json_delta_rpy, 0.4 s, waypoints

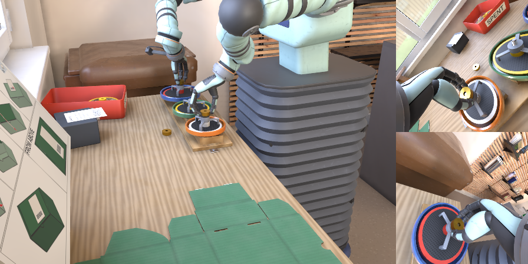R 339 -220 91, 0 0 -100, -64 -77 1, 23, tips 12 21 104, 20 56 105, 5 56 105. L 346 89 91, -1 0 -100, -99 10 1, 24, tips 13 -19 105, 20 -55 105, 5 -55 105. Base. Camera 671 1127 529, -25 -87 -42, -96 29 -2

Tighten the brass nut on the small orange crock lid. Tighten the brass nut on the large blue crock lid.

{"right": {"position": {"x": 0.1, "y": 0.3, "z": 0.5}, "rotation": {"roll": 0.0, "pitch": 0.1, "yaw": -11.7}, "grip": 0.09, "thumb": {"thumb_x": 2.4, "thumb_y": 17.8, "thumb_z": -4.9}, "index": {"index_x": -1.6, "index_y": -11.0, "index_z": -3.5}, "middle": {"middle_x": -0.3, "middle_y": -7.3, "middle_z": -2.9}}, "left": {"position": {"x": 0.0, "y": 0.2, "z": 0.4}, "rotation": {"roll": -0.2, "pitch": -0.2, "yaw": -11.7}, "grip": 0.10, "thumb": {"thumb_x": 1.0, "thumb_y": -15.0, "thumb_z": -4.0}, "index": {"index_x": -1.0, "index_y": 7.0, "index_z": -2.0}, "middle": {"middle_x": 0.0, "middle_y": 8.0, "middle_z": -3.0}}}
